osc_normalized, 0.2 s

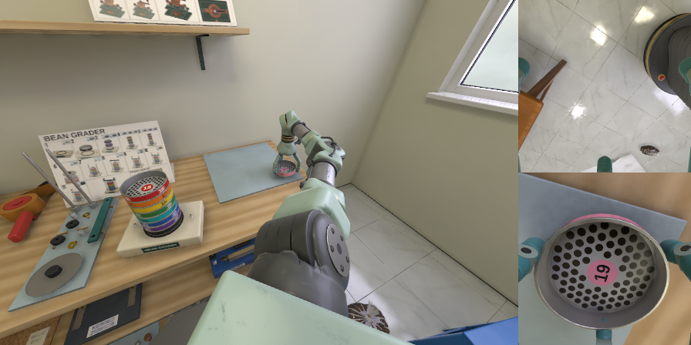R 178 -808 50, 0 -1 -100, -48 87 0, 113, tips 0 -68 148, 55 31 147, -55 31 147. L 281 516 215, 0 1 -100, 30 -95 -1, 142, tips 0 82 147, 71 -41 147, -71 -41 147. Base. Head -70 37. Camera 52 -84 554, 28 -75 -60, -94 -34 0

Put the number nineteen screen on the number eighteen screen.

[0.042, 0.061, 0.110, 0.000, 0.000, 0.000, -0.39, 0.000, 0.000, 0.000, 0.001, 0.000, 0.006, 0.000, 0.000, 0.000, 0.000, 0.000, 0.000, 0.000, 0.000, 0.000, -1.00, 0.000, 0.000, 0.000, 0.000, 0.000, 0.000, 0.000, 0.000, 0.000, 0.000, 0.000, 0.000, 0.000, 0.000]
